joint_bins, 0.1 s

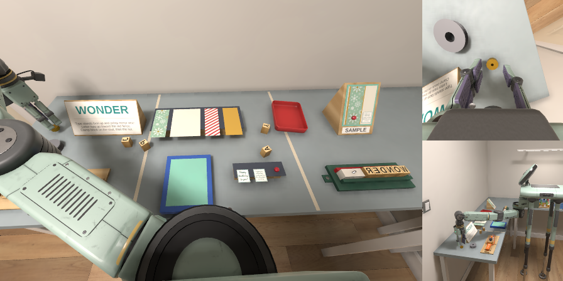R joints -67 101 89 32 85 99 65, 672 542 50, 1 1 -100, 51 86 2, 44. Torso joints 538. Base. Head -3 52. Camera 231 -4 461, 61 -3 -79, -5 -100 0

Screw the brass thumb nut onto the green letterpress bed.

127 126 128 130 128 126 127 93 128 128 128 128 128 128
